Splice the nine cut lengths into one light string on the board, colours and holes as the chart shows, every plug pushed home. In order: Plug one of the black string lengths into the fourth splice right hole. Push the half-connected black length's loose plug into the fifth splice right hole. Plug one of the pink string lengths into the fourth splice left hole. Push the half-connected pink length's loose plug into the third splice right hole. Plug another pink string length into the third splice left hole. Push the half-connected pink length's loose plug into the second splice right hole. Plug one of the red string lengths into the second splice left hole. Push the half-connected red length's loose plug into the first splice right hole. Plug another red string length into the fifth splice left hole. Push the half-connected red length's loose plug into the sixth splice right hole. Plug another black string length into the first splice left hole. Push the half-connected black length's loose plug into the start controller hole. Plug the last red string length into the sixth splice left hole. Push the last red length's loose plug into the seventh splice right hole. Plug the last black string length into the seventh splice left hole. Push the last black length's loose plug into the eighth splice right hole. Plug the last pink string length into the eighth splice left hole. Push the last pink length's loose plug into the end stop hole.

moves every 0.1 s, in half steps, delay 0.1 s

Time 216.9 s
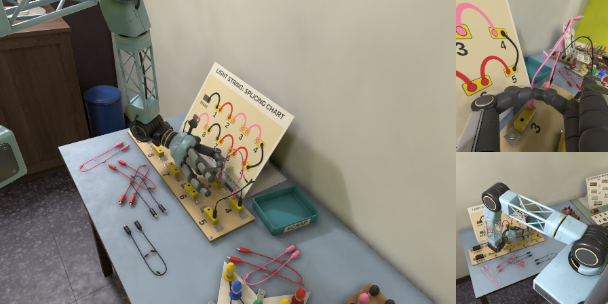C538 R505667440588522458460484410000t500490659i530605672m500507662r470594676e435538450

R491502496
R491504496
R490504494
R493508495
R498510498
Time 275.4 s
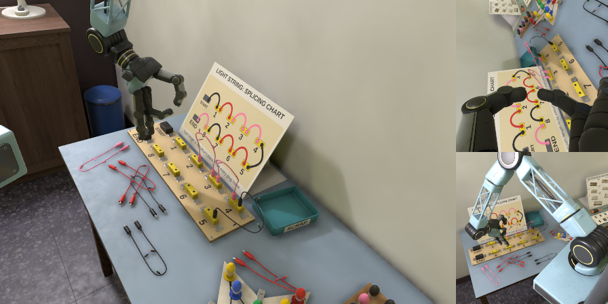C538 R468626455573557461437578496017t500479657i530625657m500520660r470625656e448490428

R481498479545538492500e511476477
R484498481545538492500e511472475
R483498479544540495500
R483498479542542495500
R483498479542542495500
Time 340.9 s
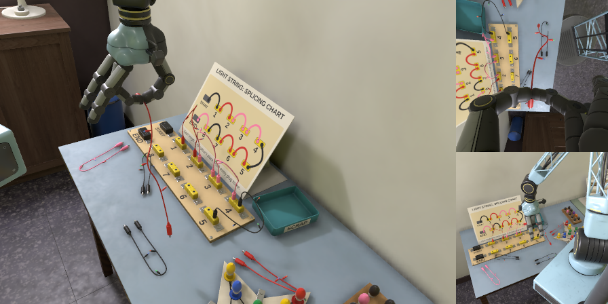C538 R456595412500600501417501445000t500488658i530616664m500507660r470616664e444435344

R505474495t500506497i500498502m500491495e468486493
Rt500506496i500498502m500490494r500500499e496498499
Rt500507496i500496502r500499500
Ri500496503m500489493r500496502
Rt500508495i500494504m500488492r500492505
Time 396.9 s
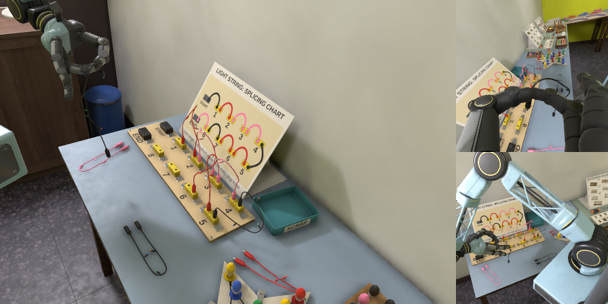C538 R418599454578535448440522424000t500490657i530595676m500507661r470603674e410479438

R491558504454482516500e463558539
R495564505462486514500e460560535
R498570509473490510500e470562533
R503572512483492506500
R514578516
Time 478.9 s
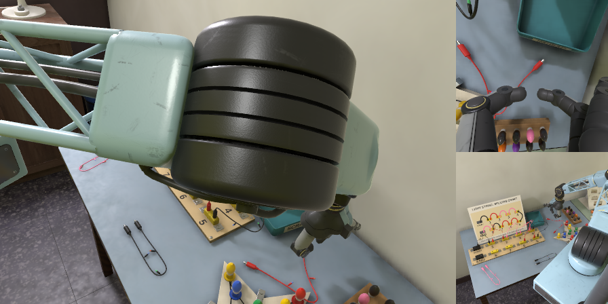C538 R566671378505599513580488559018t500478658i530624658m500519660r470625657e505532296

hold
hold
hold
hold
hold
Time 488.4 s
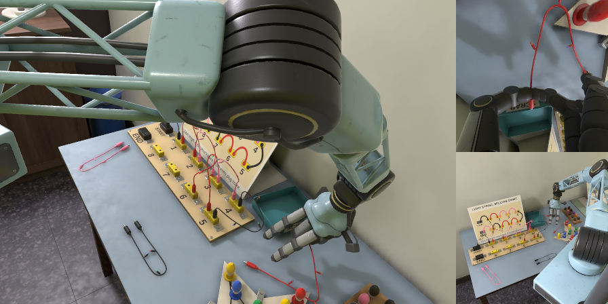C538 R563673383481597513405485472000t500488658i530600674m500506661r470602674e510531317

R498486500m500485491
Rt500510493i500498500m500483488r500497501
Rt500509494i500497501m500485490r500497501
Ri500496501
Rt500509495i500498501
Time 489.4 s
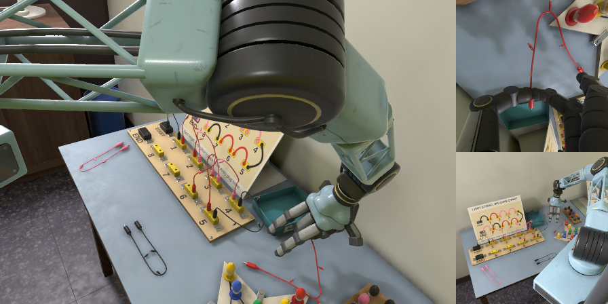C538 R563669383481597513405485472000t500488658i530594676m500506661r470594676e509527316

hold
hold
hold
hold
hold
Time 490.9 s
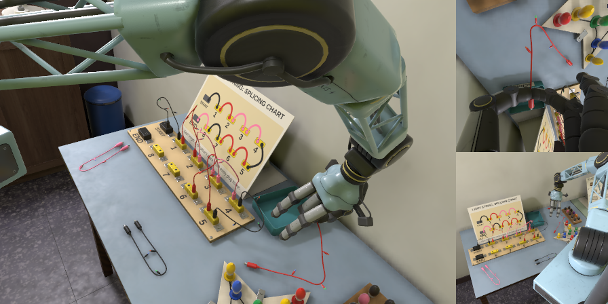C538 R563650383481597513405486472000t500488658i530594676m500506661r470594676e506515315

R501390504497498497500t500515491m500477483
R501390512496496493500t500516489m500474480
R501390516496494491500t500518488m500472478
R502392518496494489500
R502390520495494487500t500516489i500501500m500475481r500501500
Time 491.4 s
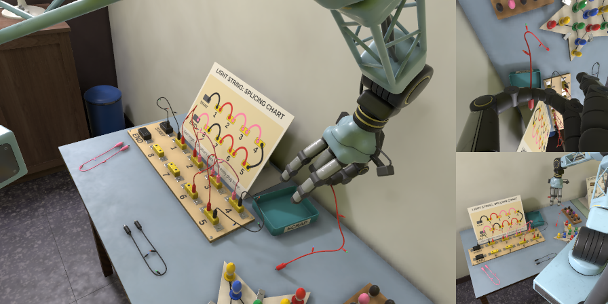C538 R564621385488599510405491469000t500489658i530594676m500506661r470594676e498493314

R502390520493492487500t500513491i500502499m500478484r500502499
R502392520493492487500t500511493i500501500m500482488r500501500
R503392522493492487500t500508495m500486491
R500392520493492487500t500506497i500503498m500490494r500503499
R498396519491492486500t500504498i500507496m500493496r500507496
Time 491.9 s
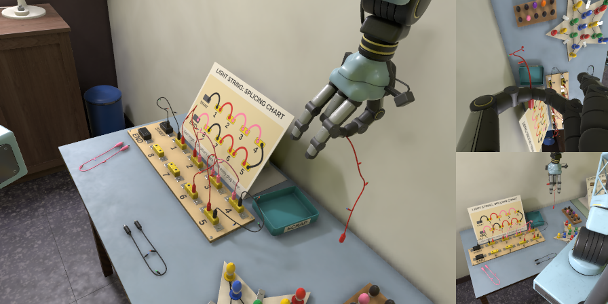C538 R565591391501600503407502462000t500489659i530596676m500506662r470596676e487473319

R492402518490492484500t500504497i500511494r500511494
R471420516487488478500i500512494m500492495r500511493
R452440512484486473500t500505497i500508495r500508495
R431464511482484471500m500490494e417422532
R420482507479482470500t500506496i500500499r500501500e412428539
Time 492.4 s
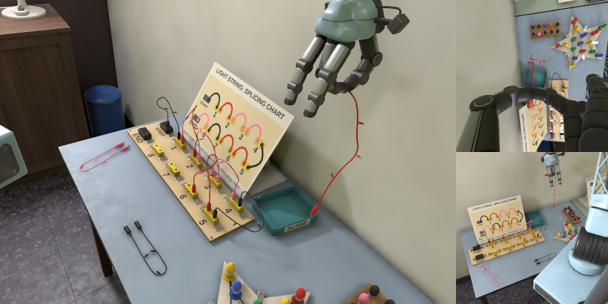C538 R558569395521597493414515452000t500488659i530609669m500506662r470608669e471454326

R409494505474482467500i500499501m500489493r500499501e405430553
R397498506470482464500t500507496i500498502r500497502e404436566
R391500507468482464500t500505497i500500501m500492495r500499500e412450568
R393502505466482464500i500503498r500503498e430466564
R398504501466484464500i500505496r500506496e454482561
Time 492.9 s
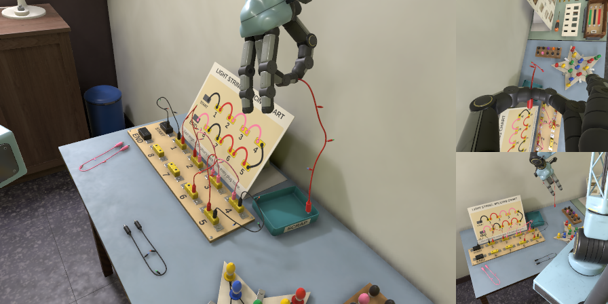C538 R532568396554581476431526432000t500488659i530609669m500506662r470607669e446436340

R400506503466486466500i500506496r500507496
R401506505467488468500i500505496r500505497
R406510500465490471500i500504497r500504498
R409516495465492473500
R408526489467494472500r500501499
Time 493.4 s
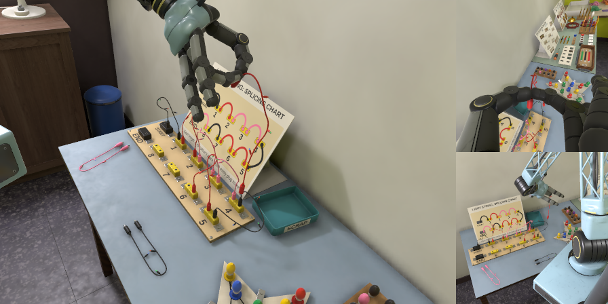C538 R506569395578552465449520416000t500488659i530615664m500506662r470616664e439434357

R406532483470496474500r500503498e556564607
R411536478473498477500
R421540474475500479500r500500499
R427542473476500483500r500500499
R436546479480502484500r500499501
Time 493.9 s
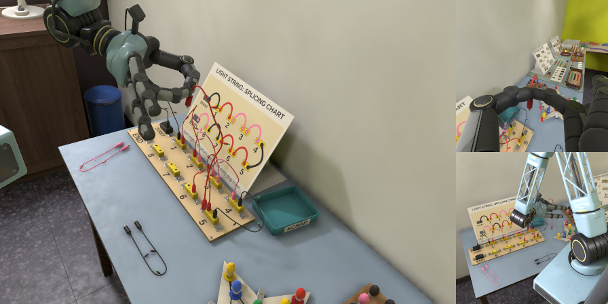C538 R482577389588525460457509410000t500488659i530616664m500506662r470617663e450450384

R447550481483502487500
R460560484486502491500r500499501e512604606
R471572488490502492500r500499500e485598610
R480582494r500501499e482596598
R490586500498502498500r500499500
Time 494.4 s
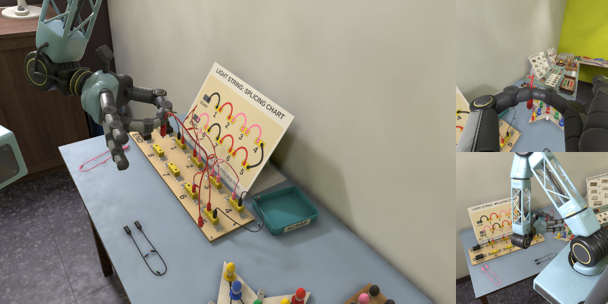C538 R471593385590511458458502409000t500488659i530616664m500506662r470617663e454476413

R500590498r500499501
R502590500e485586563
R498588509e474580559
R496584517e489580543
R499582525e500578531
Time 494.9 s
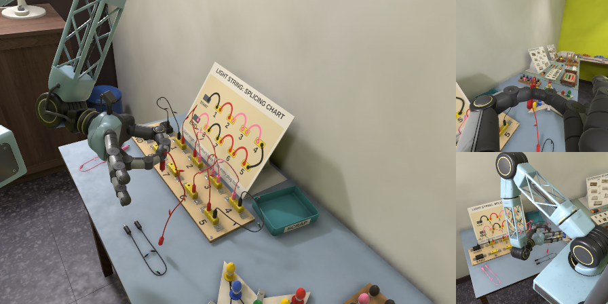C538 R470617387590510457457502410000t500488659i530616664m500506662r470616664e451502432

R501578533e499574525
R497574542e484564528
R500570549i500499501m500490494r500499500e455548538
R508562558t500506496r500498501e458538532
R514554566i500498502m500489493r500498501
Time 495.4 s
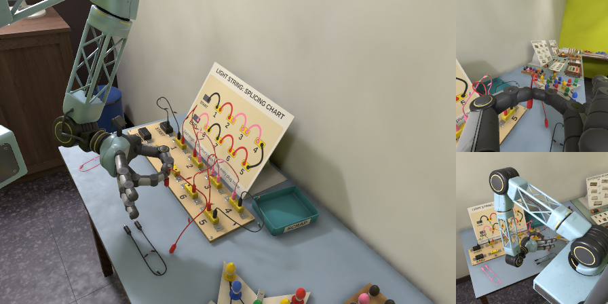C538 R470638397590510457457501410000t500488659i530616664m500506662r470615664e446521441

R524548573t500507496i500498502m500488493r500498501
R531540579i500497502m500487492r500498502
R532536583t500508495i500499501m500487491
R532536581m500486491r500498502
R530538573i500499501m500487491
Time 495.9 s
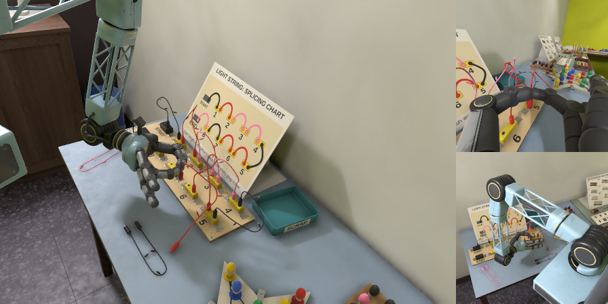C538 R478650418589510456456501410000t500488659i530614666m500506662r470613666e443529445

R526542562t500505497i500502499m500491495e501536504
R517546543i500504497m500492495r500502499e501544504
R510548527i500505496r500503498e497548505
R505536513m500491494r500503498
R501516504m500490494r500502498
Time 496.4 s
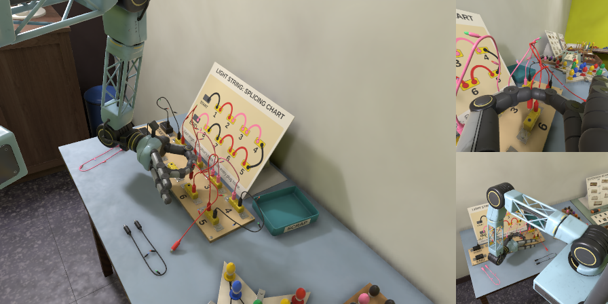C538 R483663431589511457456501410000t500488659i530617664m500506662r470614666e442542447

Rt500506496m500489493r500501499
Rt500507496i500501499r500499500
Ri500499501m500488492r500495503
Ri500497502m500487492r500493505
Rt500508495i500497502m500487491r500492505
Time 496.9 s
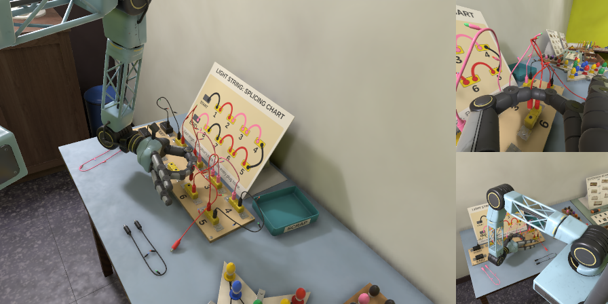C538 R483663431590511457457501410000t500488659i530615665m500506662r470612666e442542447

Ri500497502m500486491r500492505
Rt500509494i500494504m500485490r500493504
Ri500493505r500492504
Ri500493504r500493504
Rt500507496i500496502m500488493r500496502
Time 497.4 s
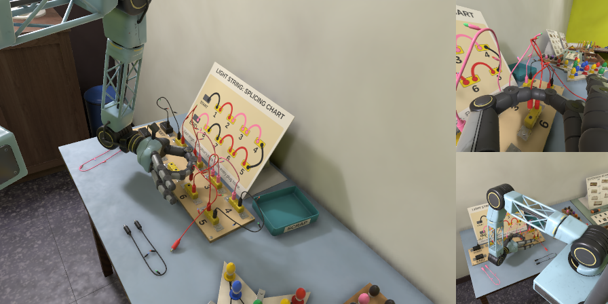C538 R483663431590511457457501410000t500488659i530608670m500506662r470601673e442542447

Rt500504497i500501499m500492495r500502499
Ri500501499r500508496
Rt500505497i500503498r500510494
Rm500491494
Rt500506497m500490494r500503498
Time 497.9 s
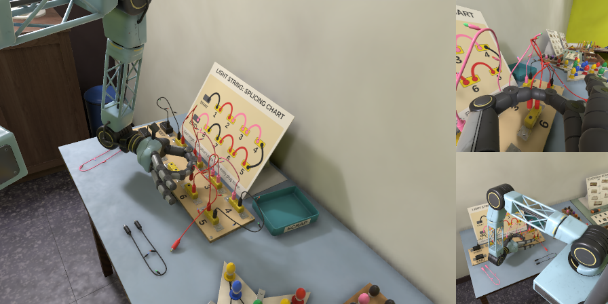C538 R483663431590511457457501410000t500488659i530607670m500506662r470606670e442542447

Rt500507496i500499500m500489493r500500501
R500502500i500498501r500498501
R492506502i500497502m500488492r500496502
R488510501t500508495i500497502m500487491r500498501
R488512501i500496502m500486491r500496502
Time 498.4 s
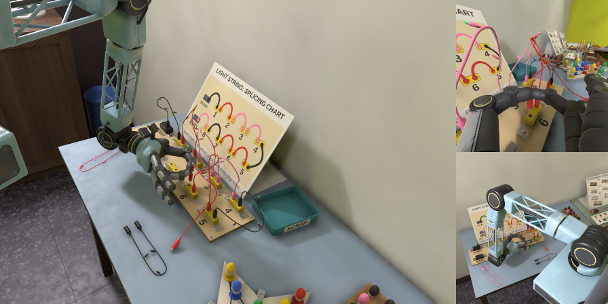C538 R482664431590511457457501410000t500488659i530606671m500506662r470605671e442543447

R492510500t500509495i500495502r500495503
R496506501i500495503m500485490r500494503
Rt500509494i500495503r500494503
Rt500507496i500497502m500488493r500497502
Rt500505497i500502499m500492495r500502499
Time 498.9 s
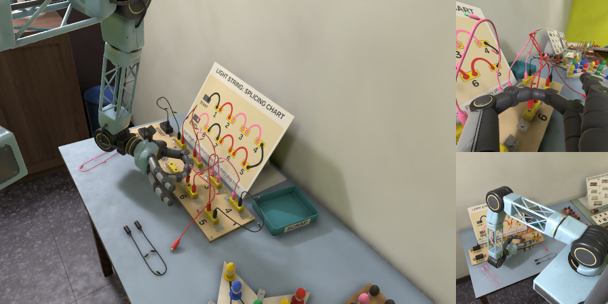C538 R480666431590511457457501410000t500488659i530599675m500506662r470599674e441545447

Rt500504497i500508496r500508496
Rt500505497i500510494r500510494
Rm500491494
Rt500506497m500490494r500503498
Rt500506496i500501500m500489493
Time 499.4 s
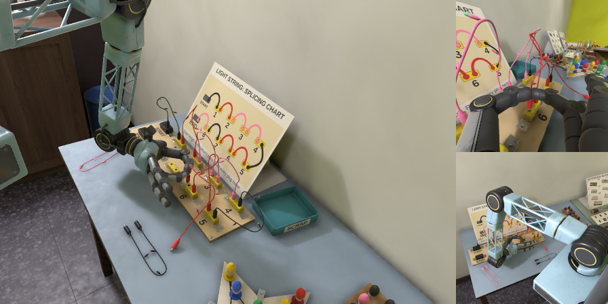C538 R480666431590511457457501410000t500488659i530607670m500506662r470608669e441545447

Rt500507496i500498501r500498501
Ri500496502m500488492r500497502
R502502500t500508496i500496502m500487492r500496503
R502504498t500508495i500496502m500486491r500495503
R503506497t500509495i500496503r500495503
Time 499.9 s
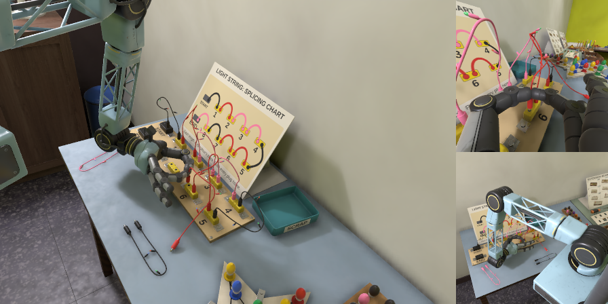C538 R481666431590511457457501410000t500488659i530605671m500506662r470605671e441545447

R503506497i500495503m500485490
R503506497t500508495i500495502m500487491r500496502
R503506497t500505497i500499500m500491494r500499500
R504506499t500504497i500506497m500492495r500505497
R502504500i500510495r500509495
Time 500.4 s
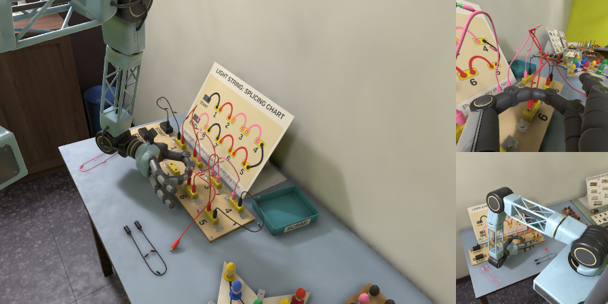C538 R482668431590511457457501410000t500488659i530599674m500507662r470600674e441547447

R500504500i500510495r500510495
R497506503i500507495r500507495
R495510505i500506496r500505496
R497512503i500504497r500504497
R498512500i500504497r500505497
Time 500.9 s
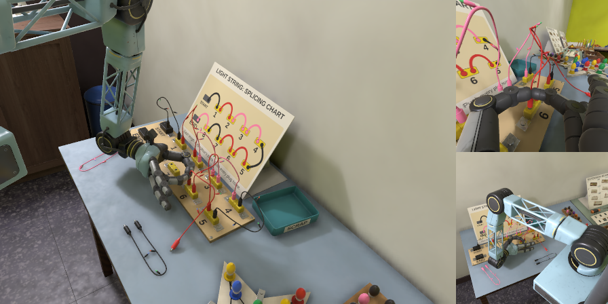C538 R481669431590511457457502410000t500488659i530612667m500507662r470611667e441548447

R500512500i500503498r500504498
R498514500i500503498r500502498
R498514500r500501499
R500510500i500501499r500502498
R500514500r500501499
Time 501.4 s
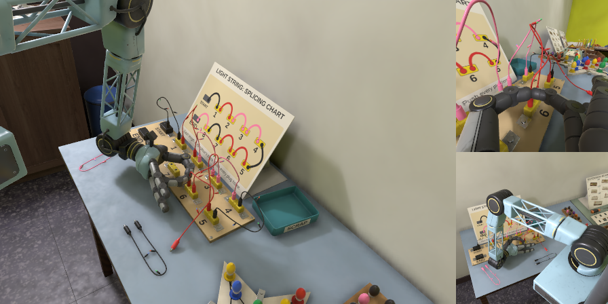C538 R481670432590511457457502410000t500488659i530616664m500507662r470616664e440550447

R500516500
R500500500
hold
Rt500507496i500499501m500490494r500499501
hold
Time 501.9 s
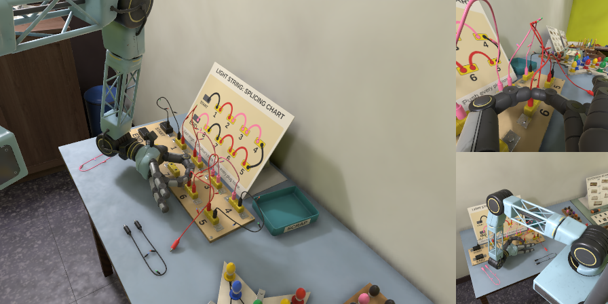C538 R481671432590511457457501410000t500487659i530616664m500507662r470616663e440550447

Rt500508496i500498502m500489494r500498502
Ri500497502m500488493r500497502
hold
R500500498t500503497i500502498m500495495r500502499
Rt500496498i500508494m500505497r500508494
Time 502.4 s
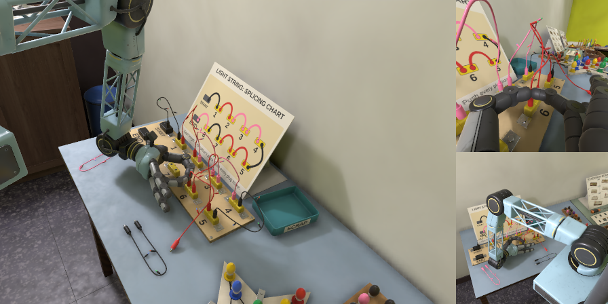C538 R481671432590511457457501410000t500487659i530613666m500507662r470614665e440550447

Rt500492498i500511491m500512498r500510492
Rt500491499m500513499
hold
Rm500504501r500505496
Rr500505496
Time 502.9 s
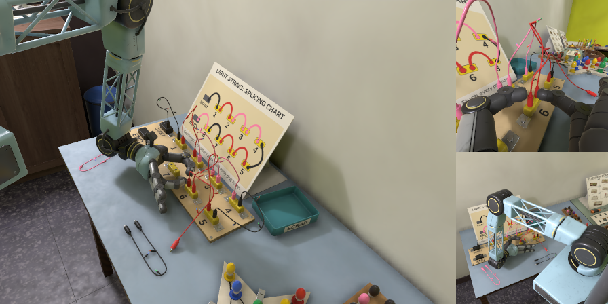C538 R481671431590511457457501410017t500479657i530624657m500519660r470621660e440550447

hold
Rt500500501r500501499
R498498500r500501499
R493494504
R485488507
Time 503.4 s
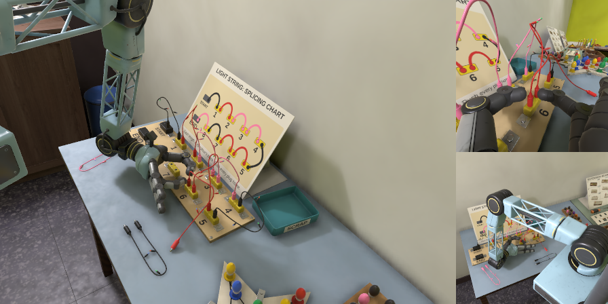C538 R481670432590511457457501410018t500478658i530624657m500520660r470623658e440550447

R474480512501500504500
R463472516504500507500
R450462523507500515500
R442452527511500522500
R439448529512500528500
